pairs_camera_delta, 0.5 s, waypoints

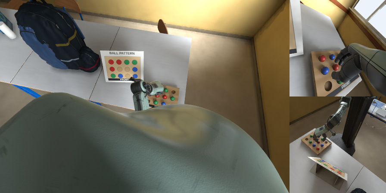R 63 -27 968, 0 41 91, 84 -49 22, 35, tips 20 29 148, 30 83 150, 8 83 150, -14 49 79. Camera 1717, 0 -41 -91

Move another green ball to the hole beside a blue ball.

position x=+13 y=+49 z=-13 rotation rx=-0.2 ry=+0.1 rz=+0.0 grip=+1 thumb thumb_x=+0 thumb_y=-1 thumb_z=+0 index index_x=+0 index_y=+0 index_z=+0 middle middle_x=+0 middle_y=+0 middle_z=+0 ring ring_x=+0 ring_y=+0 ring_z=+0
